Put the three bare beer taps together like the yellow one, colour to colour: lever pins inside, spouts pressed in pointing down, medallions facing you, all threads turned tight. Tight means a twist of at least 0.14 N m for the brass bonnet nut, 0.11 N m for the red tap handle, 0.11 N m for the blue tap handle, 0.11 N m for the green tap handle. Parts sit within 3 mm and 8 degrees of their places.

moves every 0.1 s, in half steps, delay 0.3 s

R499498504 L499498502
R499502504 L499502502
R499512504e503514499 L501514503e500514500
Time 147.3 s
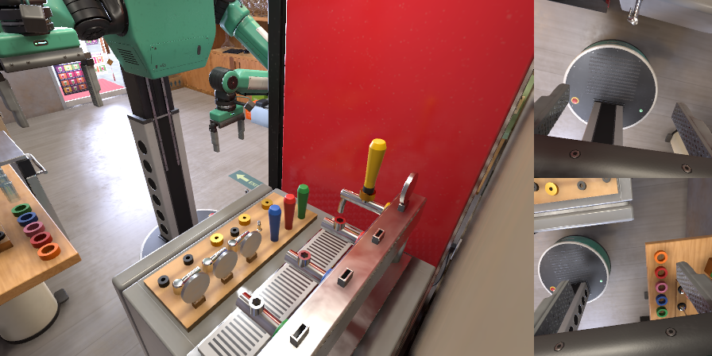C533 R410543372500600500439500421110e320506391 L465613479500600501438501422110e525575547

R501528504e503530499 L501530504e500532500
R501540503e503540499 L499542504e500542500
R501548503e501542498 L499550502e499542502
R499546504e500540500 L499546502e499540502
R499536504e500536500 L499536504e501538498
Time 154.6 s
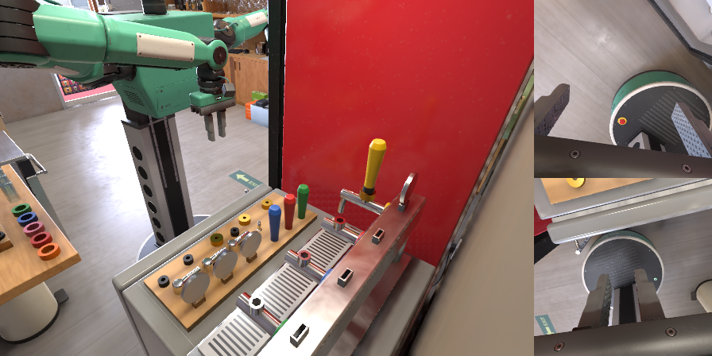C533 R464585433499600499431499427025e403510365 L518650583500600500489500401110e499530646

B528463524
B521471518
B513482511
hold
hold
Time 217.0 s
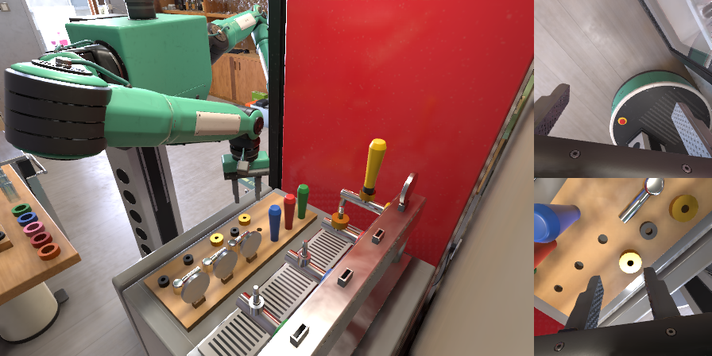C533 R484618406499600500405499470044e437528333 L511650561500600500502500400110e484530622

R497518500500484500500
hold
hold
R497498497
R499504499
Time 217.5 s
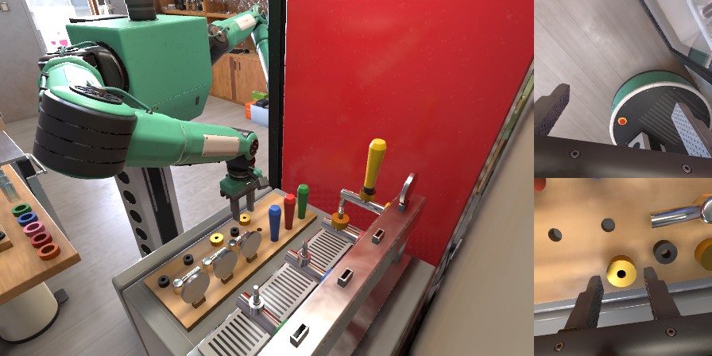C533 R481631408499600500434500425044e441535334 L511650561500600500502500400110e484530622

R499516499503500500500
R499524499
R499526499
R497520500
hold
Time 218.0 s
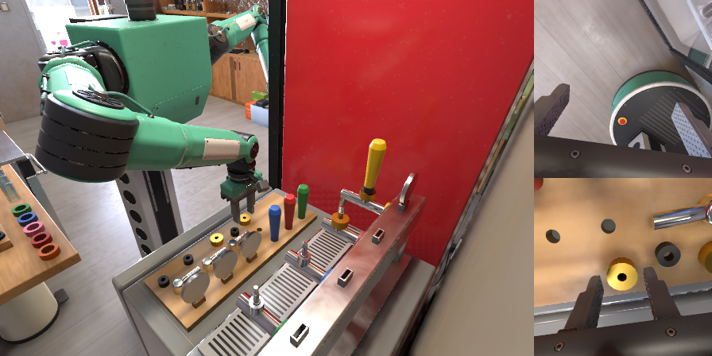C533 R481633408499600501434500425044e441537334 L511650561500600500502500400110e484530622

R499500499
R499498499500500500460e504496504
R499498499500500500460e506494503
R497498500500500500467
hold
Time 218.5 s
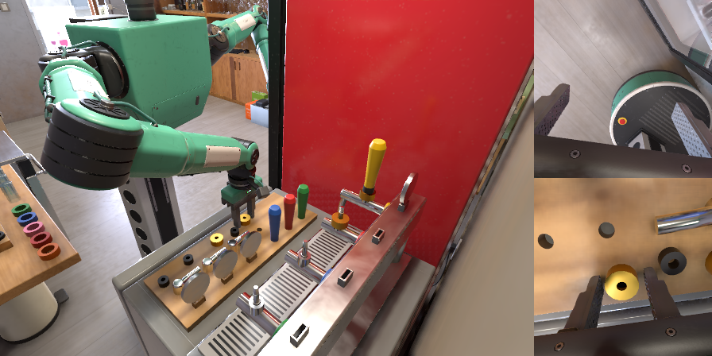C533 R481637408499600501434500425042e442540334 L511650561500600500502500400110e484530622

hold
R499498499
hold
hold
hold
R499474499
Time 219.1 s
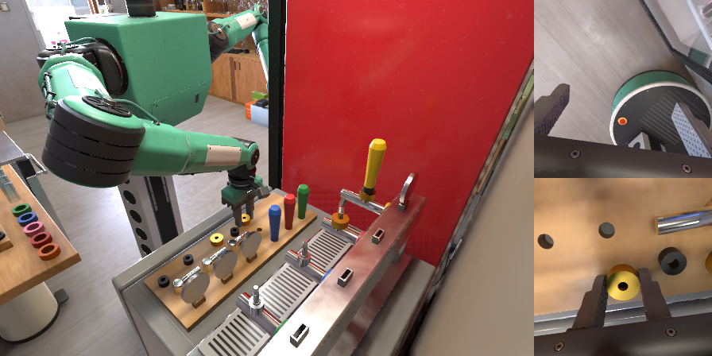C533 R481637408499600501434500425033e442539335 L511650561500600500502500400110e485529621

R500448494499498499500
R508426480500494500500
R515414463500490500500
R524410441500488500500
R529418429500490500500
R533426422500490500500e451462482
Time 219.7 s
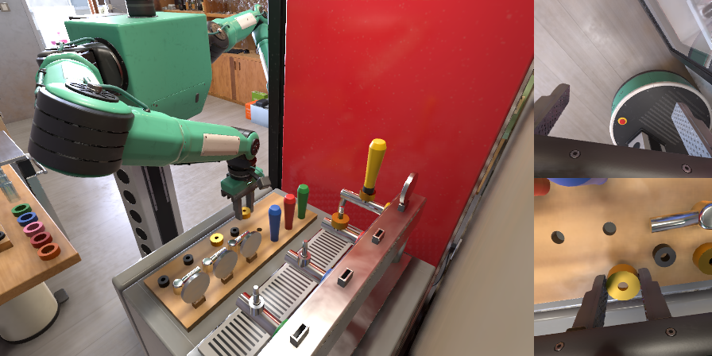C533 R482627406499600501435500424033e439533333 L511650561500600500502500400110e485529621

R535432418500490500500e457466488
R539434416500490500500
R537438415499488499500
R537440412499488499500
R539442411500490500500
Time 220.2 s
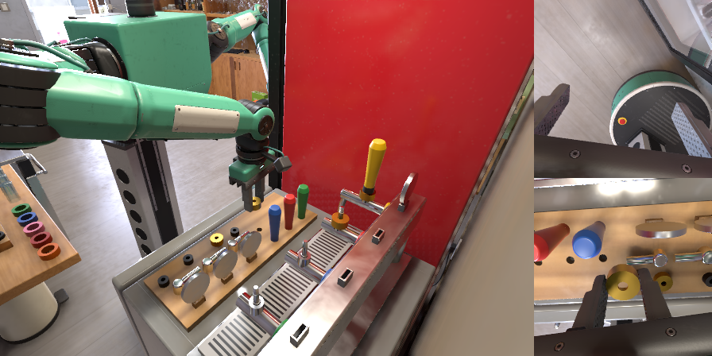C533 R491606387499600502444501417033e425521328 L511650561500600500502500400110e485529621

R539444411500490500500
R539448411497490500500e496486502
R540450409497488500500e506486505
R540456409499488499500e513492507
R537468415499490499500
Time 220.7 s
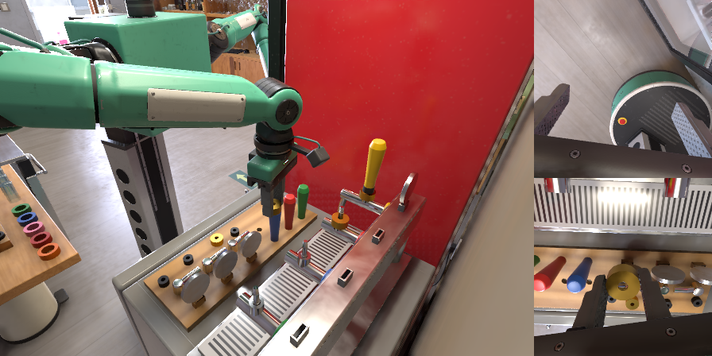C533 R502590364499600502453501412033e418518326 L511650561500600500502500400110e485529621

R531480425499492499500
R518504454
R506522479500498500500
R500518494500498500500
R497506500
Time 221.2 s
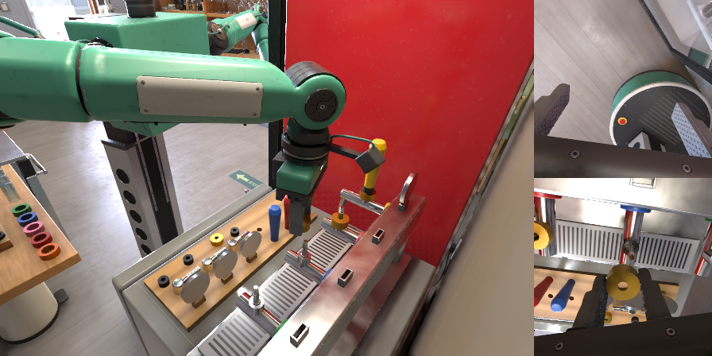C533 R513580341499600502461501408033e421516327 L511650561500600500502500400110e485529622

hold
hold
hold
hold
R500512500
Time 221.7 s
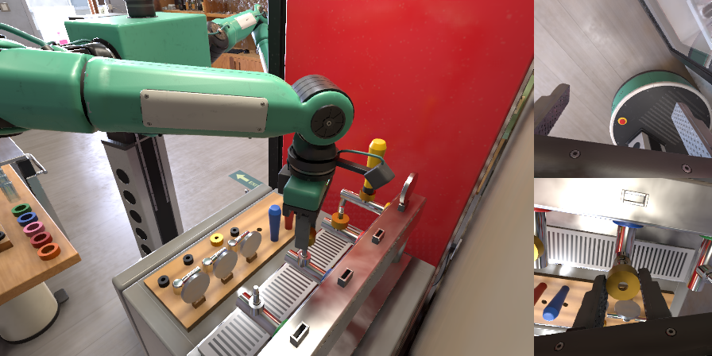C533 R514583338499600502463501407033e422518327 L511650561500600500502500400110e485529621

R500524500499500501500
R497534500
R497538500
R497536500
R497528500
R497516500e509502502
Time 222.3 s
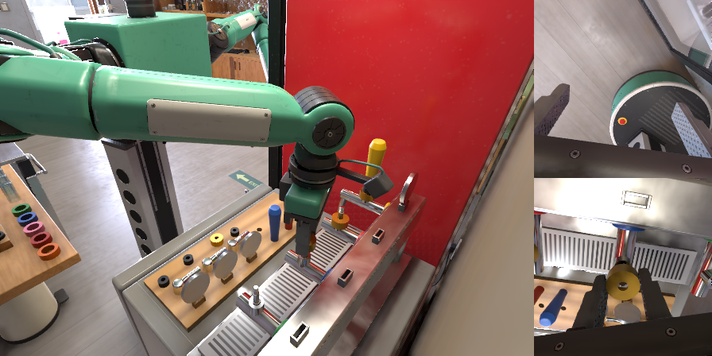C533 R514588338499600501463500407033e423520327 L511650561500600500502500400110e485529622

hold
hold
hold
R497502500499546499500
R497502500499592499500
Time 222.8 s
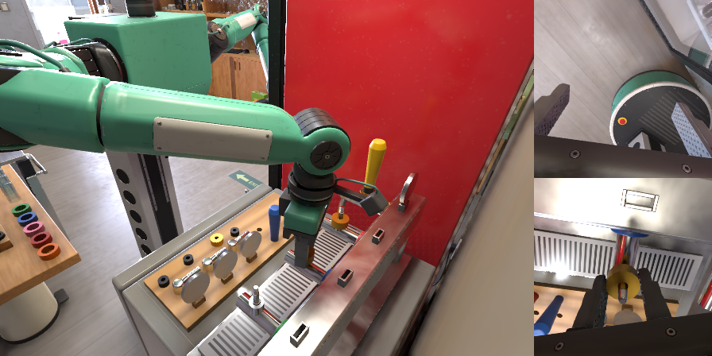C533 R514594338499600501463501407033e424522327 L511650561500600500502500400110e485529621

R497502500499610499500e504488504
R497502500499612501500
R497502500499612501500
R497502500497612500500
R497502500497614500500e507484507
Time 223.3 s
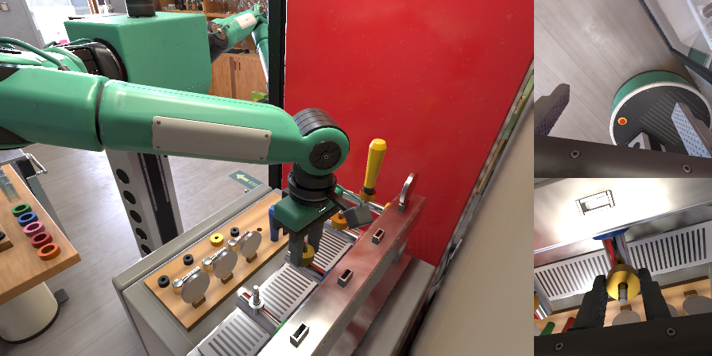C533 R514594338499600501420500440033e423521327 L511650561500600500502500400110e485529621

R497502500499614501500
R497502500500612500500
R497502500500612500500
R496500499499614501500e509484508
R496500499497614500500
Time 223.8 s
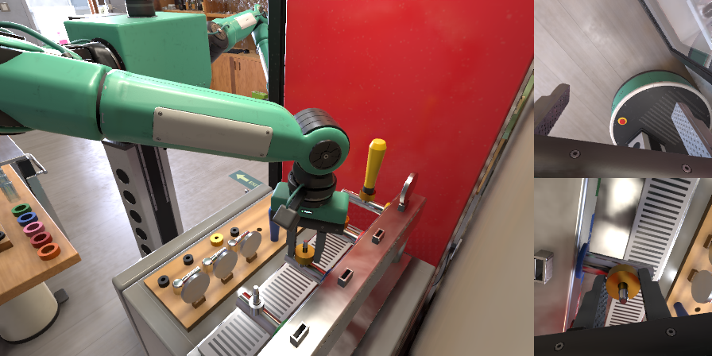C533 R514594338499600501408499539033e424517328 L511650561500600500502500400110e485529621

R497500500497612500500
R497500500497610500500e509486508
R497500500497612500500e506500503
R497500500497612500500
R496500499497612500500
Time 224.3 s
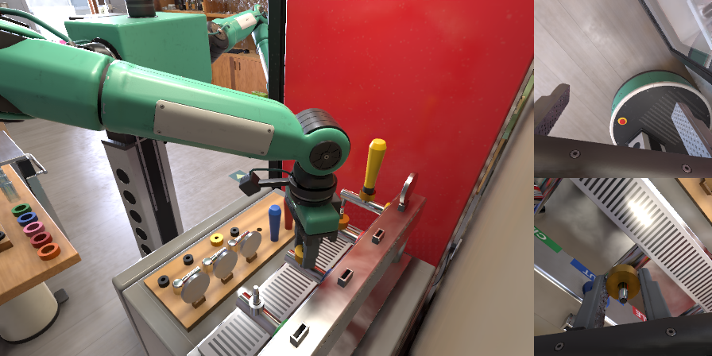C533 R514594338499600501488499599033e425514330 L511650561500600500502500400110e485529622

R496500499497610500500e504502501
R496500499497612500500e504510498
R497500500499612501500
R497500500499612501500
R497500500499612501500e510498504
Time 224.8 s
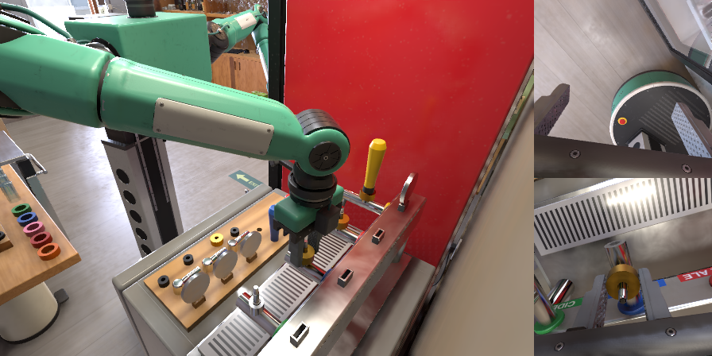C533 R514594338499600502580500561033e425514330 L511650561500600500502500400110e485529621

R497500500499610501500e507504501
R497500500499610501500
R496500499499612501500
R496500499499604501500
R497500500499566501500
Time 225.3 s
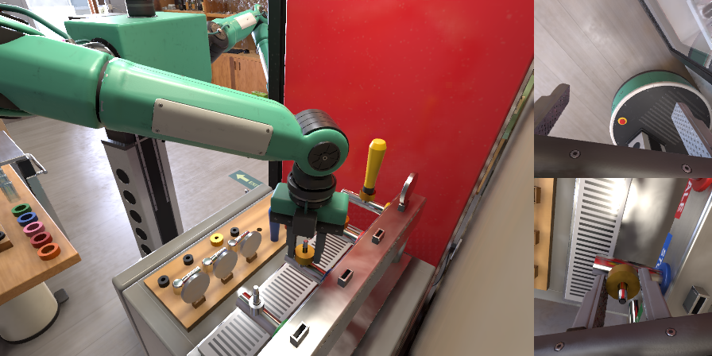C533 R514595338499600502592501462033e425514330 L511650561500600500502500400110e485529621

hold
hold
hold
R497500500500500500511
hold
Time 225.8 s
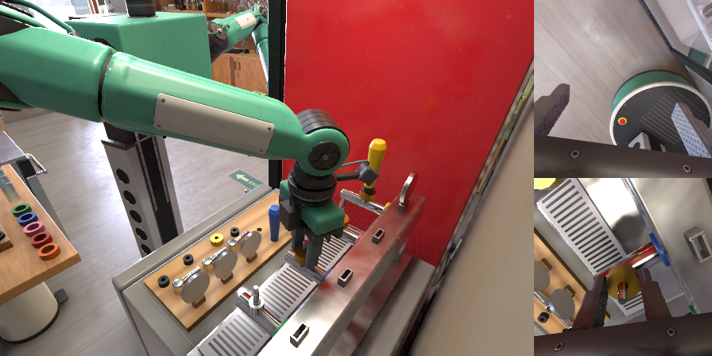C533 R514595338499600501545502411033e426512331 L511650561500600500502500400110e485529621

hold
hold
R499498499500474500500
R497498500500430500500
R497498500503400500500
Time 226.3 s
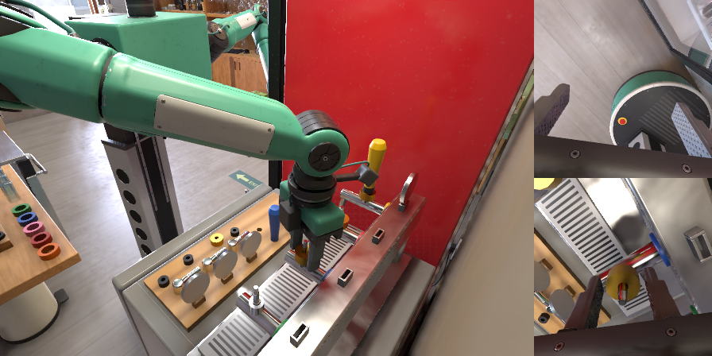C533 R514595338499600501544502410044e426512331 L511650561500600500502500400110e485529621

R497498500503390500500
R497498497500388500500e500512497
R497500500500388500500
R499498501503388500500
R497498500503390500500
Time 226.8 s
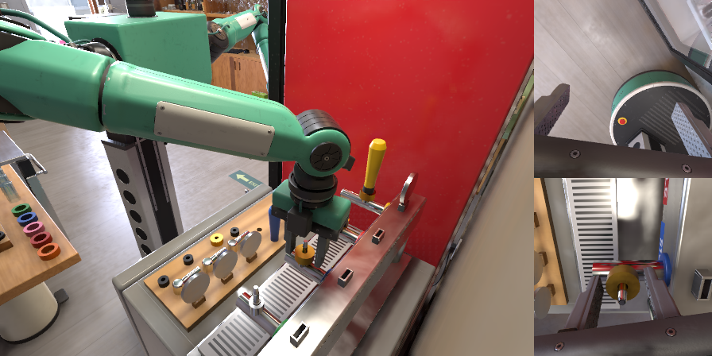C533 R514595338499600501590502456044e425515329 L511650561500600500502500400110e485529621

R496498499501390499500e500510497
R497500500500388500500
R497498500500388500500
R497498500503388500500
R497498500503388500500
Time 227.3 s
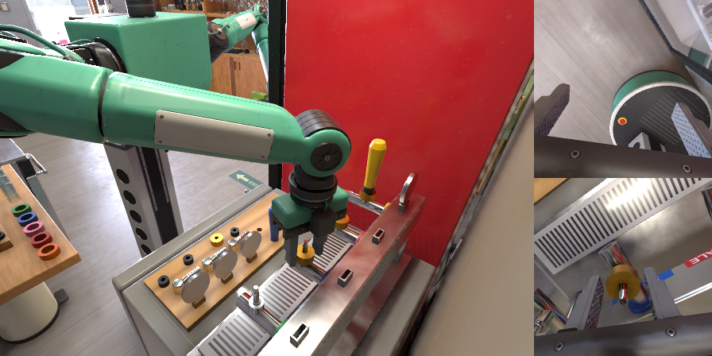C533 R514595338498600501583501555044e424518328 L511650561500600500502500400110e485529622

R499498499501390499500e501508499
R497498500501390499500
R497498500500388500500
R497500500501388501500
R497498500503390500500e503506500
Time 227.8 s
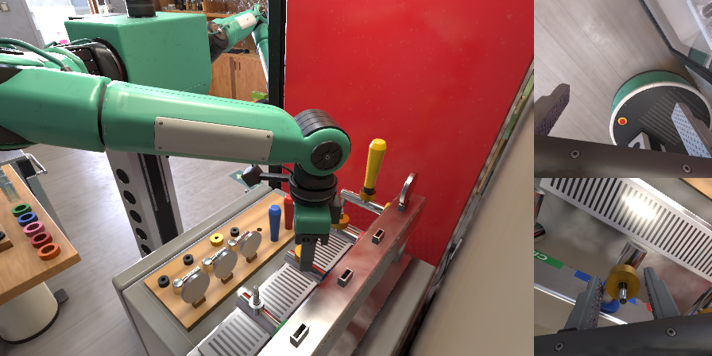C533 R514594338499600501493499600044e424521327 L511650561500600500502500400110e485529621

R497498500503390500500
R497498500501388499500
R497500500501388499500
R497500500500388500500
R499498499500388500500e504504501
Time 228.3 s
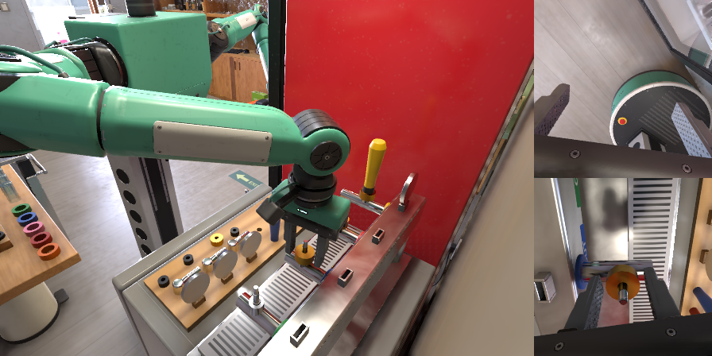C533 R514594338499600501411498545044e423524327 L511650561500600500502500400110e485529621

R497498500501390501500
R497498500501414501500
R497498500500458500500
hold
R497498500
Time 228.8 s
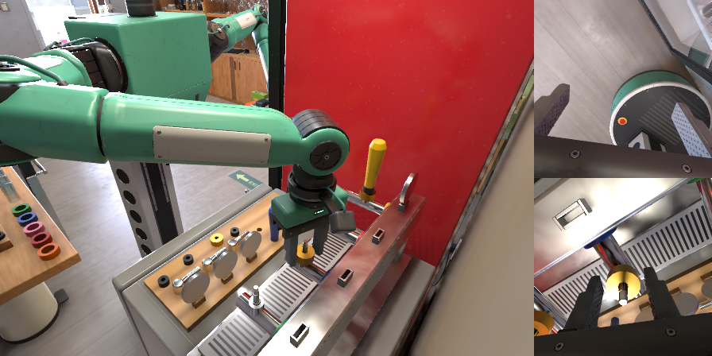C533 R514594338499600501417500445044e423526326 L511650561500600500502500400110e485529621

R497500500500500500460
R497500500500500500460
R497498500500500500462
hold
R497498500500526500500
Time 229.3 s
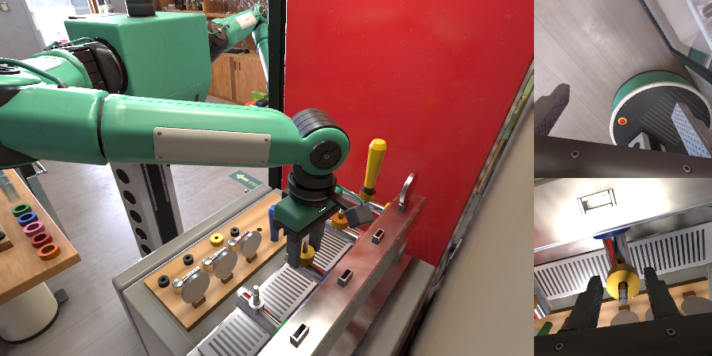C533 R514594338499600501428500430038e423527326 L511650561500600500502500400110e485529621

R497498500500570500500
R497498500500600500500e507490504
R499498499499610499500
R499498499497612500500
R497498500497612500500
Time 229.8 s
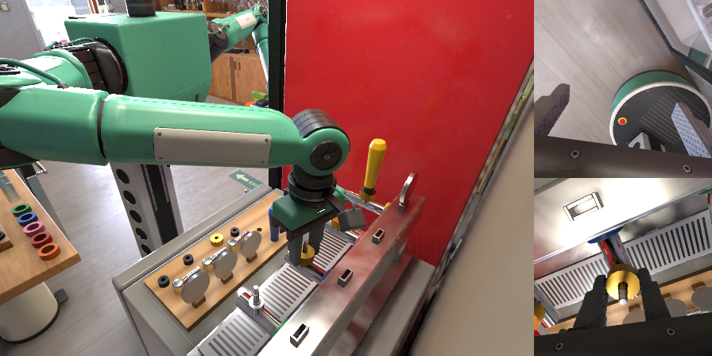C533 R514595338499600501414499449032e423527326 L511650561500600500502500400110e485529621

R496498499497610500500e504488504
R496498499497610500500
R496498499497612500500
R496498499497612500500e507490504
R496498499497612500500
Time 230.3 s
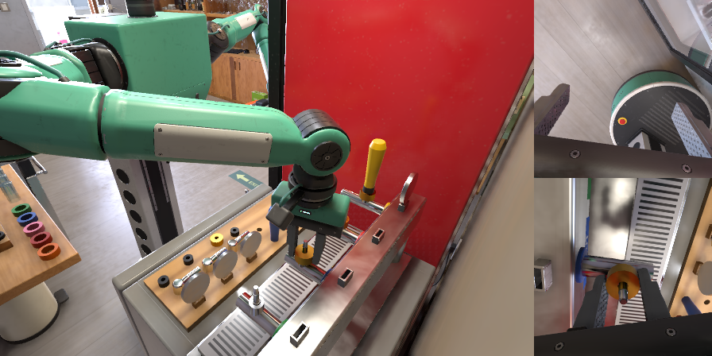C533 R514595338499600501412498548032e423524327 L511650561500600500502500400110e485529621

R496498499497612500500
R496498499497610500500e506486505
R496498499496610502500
R494498500496612502500
R494498500496612502500
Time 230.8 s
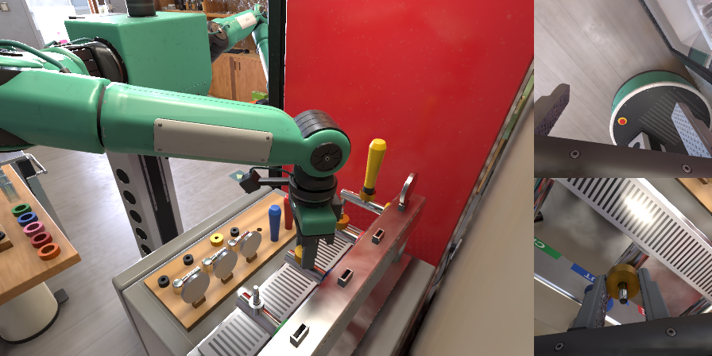C533 R514595338499600502498498600032e423522327 L511650561500600500502500400110e485529621

R494498500497612503500e512486508
R494498500497612503500
R496498502497610503500
R496498502499610501500e512484508
R496498502499612501500
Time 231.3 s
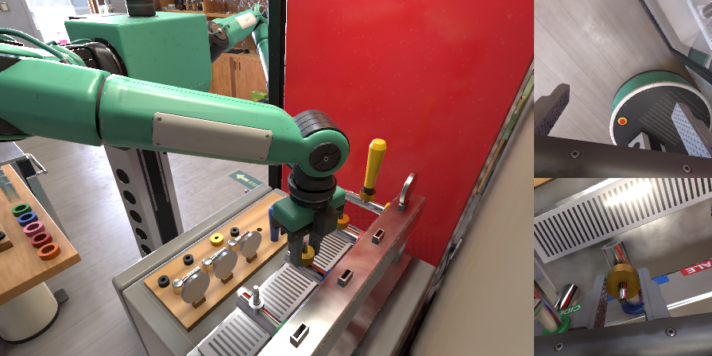C533 R514595338499600502586500552032e424518328 L511650561500600500502500400110e485529621

R497498500499612501500
R497498500499586501500
R497496500500542503500
hold
hold
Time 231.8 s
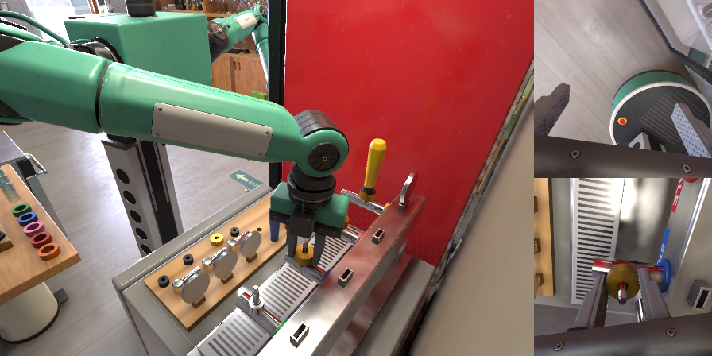C533 R514595338499600501588501452032e425515329 L511650561500600500502500400110e485529621

R497496500500500500500
hold
R497496500501500501512
hold
R497498500500500500500
hold
R497500500500474500500
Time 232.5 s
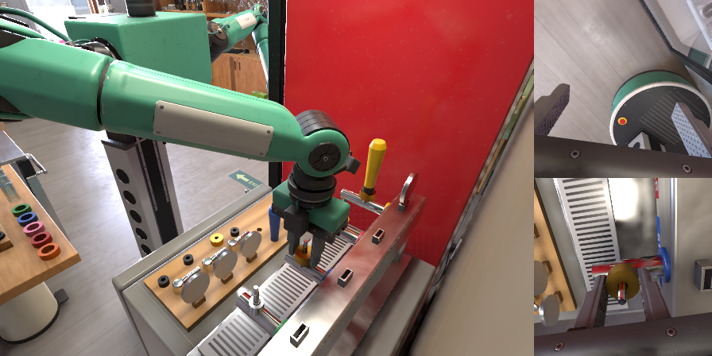C533 R514595338499600501577502437036e425514329 L511650561500600500502500400110e485529621

R497498500501430501500
R497498500501400501500e501510499
R497500500501390499500
R497498500501388499500
R496500499500390500500
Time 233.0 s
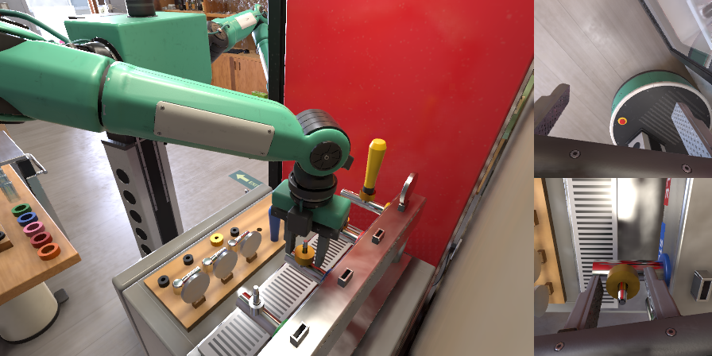C533 R514595338498600501590502457044e425515329 L511650561500600500502500400110e485529621

R497500500501390501500e503510500
R497498500503388500500
R499496499501388499500
R497498500501388499500
R497500500501390501500
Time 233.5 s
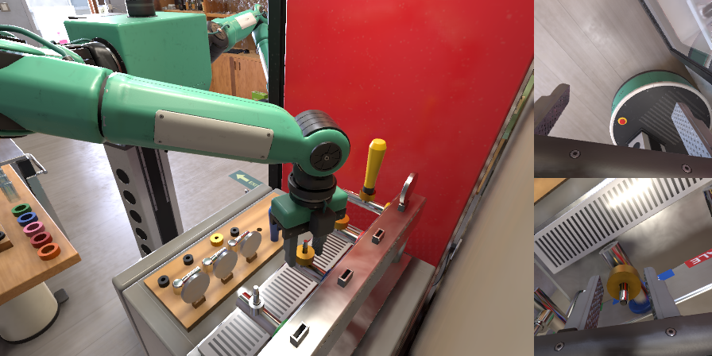C533 R514595338498600501583501556044e425518328 L511650561500600500502500400110e485529621

R497500500500390500500e503506500
R499498501501388499500
R497498500503388500500
R496500499501390501500
R499500499500390500500e503508500
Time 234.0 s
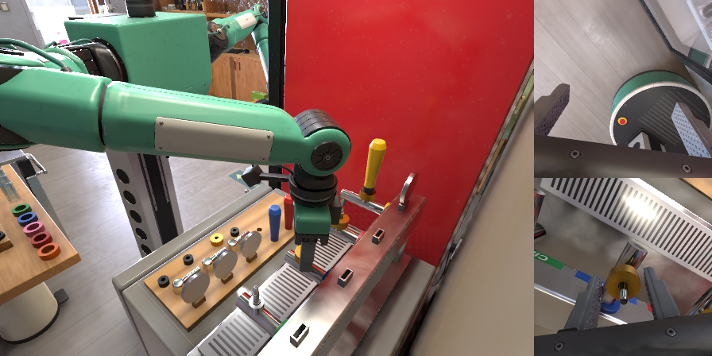C533 R514595338498600500494499600044e424521327 L511650561500600500502500400110e485529621

R497498500503388500500
R499498501503388500500
R497500500501388499500
R497498500500390500500e503508500
R497498500501390501500
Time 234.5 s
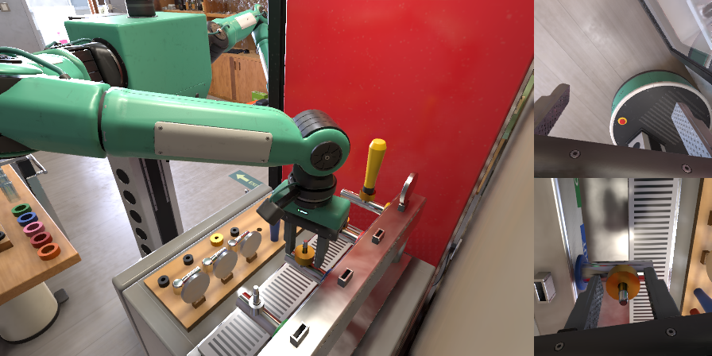C533 R514595338499600501410498544044e423524327 L511650561500600500502500400110e485529621

R497498500501388501500e504504501
R497500500503412500500
R497498500501458499500
hold
hold
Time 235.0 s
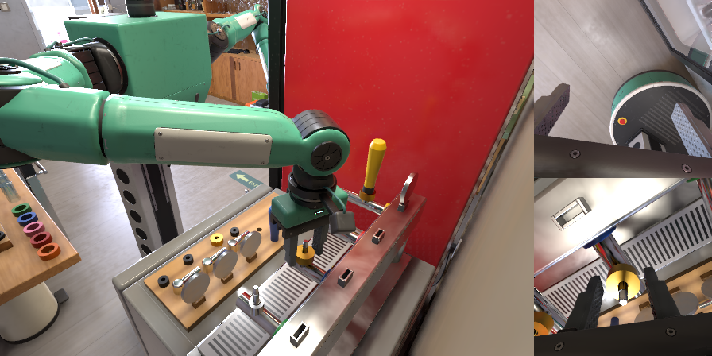C533 R514595338499600501417499445044e423526326 L511650561500600500502500400110e485529621

R499498499500500500460
R499498499500500500460
R497498500500500500466
hold
R497498500500526500500
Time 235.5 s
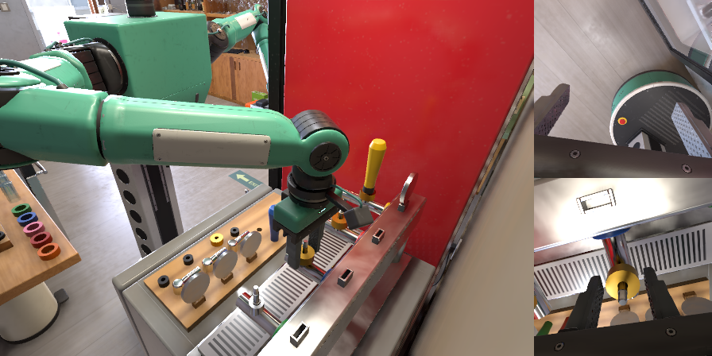C533 R514595338499600501429500430034e423527326 L511650561500600500502500400110e485529621

R497498500500570500500
R497498500497600500500e507492504
R497498500497610500500
R497498500499612501500
R497498500500612500500e507490504
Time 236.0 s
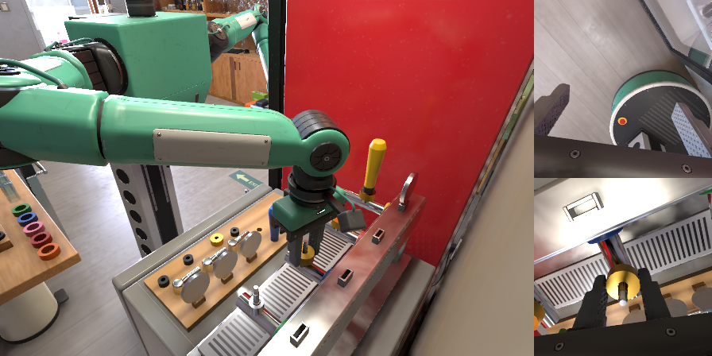C533 R514595338499600501414500449033e423527326 L511650561500600500502500400110e485529621

R497498500497612500500
R496498499497612500500
R496498499499610499500e506494503
R496498499499610499500
R496498499497612500500e509488505
